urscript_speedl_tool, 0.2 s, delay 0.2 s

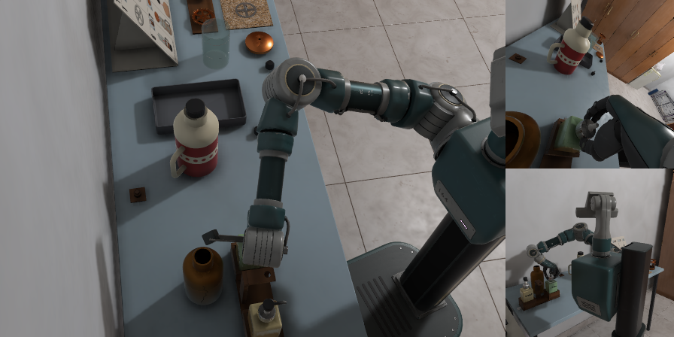R 74 1210 552, -1 100 0, 11 0 99, 28, tips 14 25 124, 24 68 125, 6 68 125, -10 42 56, -22 42 51. Base. Camera 1357, 5 85 52, 100 -6 0

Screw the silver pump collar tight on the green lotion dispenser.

speedl(in_tool([0.001, -0.004, 0.003, 0.00, 0.00, 2.08]), a=5)
rq_move(218)
set_thumb([0.000, 0.000, 0.000])
set_index([0.000, 0.000, 0.000])
set_middle([0.000, 0.000, 0.000])
set_ring([0.000, 0.000, 0.000])
set_little([0.000, 0.000, 0.000])
set_base([0.000, 0.000, 0.00])
